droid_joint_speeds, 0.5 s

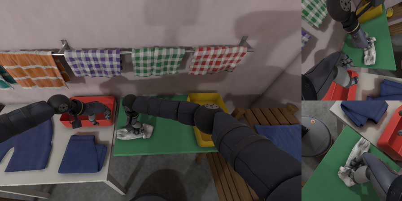R joints 61 -4 -92 60 64 -77 -22, 475 46 862, -1 -62 -79, 1 78 -62, 1, tips 16 42 122, 22 58 125, 5 58 124, -13 54 121, -27 55 109. L joints 47 63 -69 105 79 -41 -18, 488 240 943, 0 0 -100, -61 79 0, 38, tips 15 -21 124, 21 -74 125, 4 -73 125, -13 -74 121, -28 -75 109. Torso joints 822. Base. Head 0 50. Camera 127 0 1529, 64 0 -77, 0 -100 0

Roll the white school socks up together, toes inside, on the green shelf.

[-0.01, -0.08, -0.02, -0.12, -0.01, -0.01, -0.06, 1.00, 0.000, 0.000, 0.000, 0.000, 0.000, 0.000, 0.000, 0.000, 0.000, 0.000, 0.000, 0.000, 0.000, 0.000, 0.000, 0.00, 0.00, 0.00, 0.00, 0.00, 0.00, 0.00, 0.61, 0.000, 0.000, 0.000, 0.000, 0.000, 0.000, 0.000, 0.000, 0.000, 0.000, 0.000, 0.000, 0.000, 0.000, 0.000, 0.000, 0.000, 0.000, 0.000, 0.00, 0.00]
